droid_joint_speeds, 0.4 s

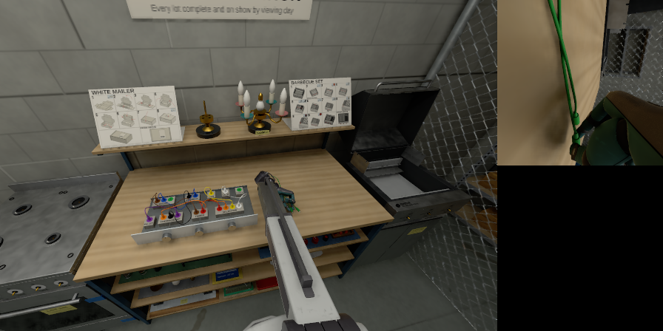R joints 8 76 237 -52 -109 56, 604 -224 25, -77 -10 -63, 10 -99 3, 0, tips 13 40 122, 16 63 122, 6 35 74, -8 29 66, -17 31 58. Torso joints 692. Base. Camera 38 151 825, 77 -18 -61, -23 -97 0

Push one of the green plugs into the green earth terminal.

[0.04, 0.21, -0.054, 0.10, 0.02, -0.05, 1.00, 0.000, 0.000, 0.000, 0.000, 0.000, 0.000, 0.003, -0.004, -0.001, 0.000, 0.000, 0.000, 0.000, 0.000, 0.000, 0.000, 0.000, 0.000, 0.000]
